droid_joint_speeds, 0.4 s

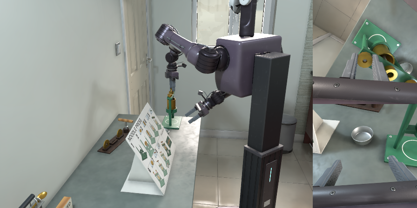R joints 68 25 -126 113 16 -34 -113, 340 124 103, 37 73 -57, 89 -45 0, 93. L joints 111 11 -127 76 -62 28 -129, 569 84 223, 0 -1 -100, -97 24 0, 27. Torso joints 852. Base. Camera -939 1109 809, 80 -48 -36, -52 -85 -3

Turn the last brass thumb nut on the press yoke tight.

[0.00, 0.00, 0.00, 0.00, 0.00, 0.00, 0.00, 0.16, 0.00, -0.01, -0.01, -0.02, 0.00, 0.02, -0.01, 0.62, 0.000, 0.000, 0.000, 0.000]
